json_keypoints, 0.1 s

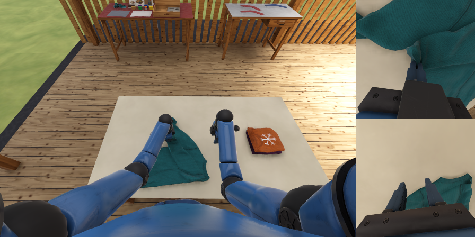R 497 -252 133, 0 -1 -100, -100 -2 0, 44. L 542 42 56, 0 0 -100, -98 -18 0, 3. Base. Head -3 54. Camera 103 -4 910, 58 -3 -81, -5 -100 0
{"right": {"points": [497.3, -251.6, 252.7, 529.4, -251.9, 132.7, 465.5, -252.9, 132.7]}, "left": {"points": [541.7, 41.7, 176.1, 530.3, 39.8, 56.1, 552.9, 44.0, 56.1]}, "base": [0.0, 0.0, 0.000], "head": [-0.051, 0.951]}

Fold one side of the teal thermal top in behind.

{"right": {"points": [497.1, -251.6, 252.6, 529.2, -251.9, 132.7, 465.3, -253.0, 132.6]}, "left": {"points": [527.5, 46.4, 202.6, 517.3, 44.1, 82.7, 537.2, 45.9, 82.6]}, "base": [-0.1, -0.1, 0.000]}
